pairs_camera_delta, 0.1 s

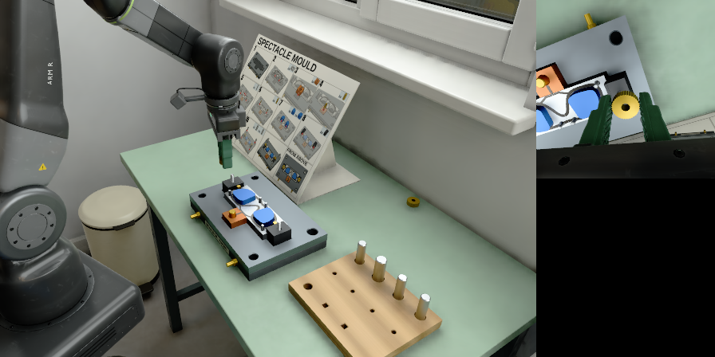R -92 -44 966, 0 83 56, -29 -54 79, 28. Camera 611, 0 -83 -56

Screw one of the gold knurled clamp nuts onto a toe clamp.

position x=+13 y=+14 z=+3 rotation rx=-0.2 ry=+0.2 rz=-0.3 grip=-28
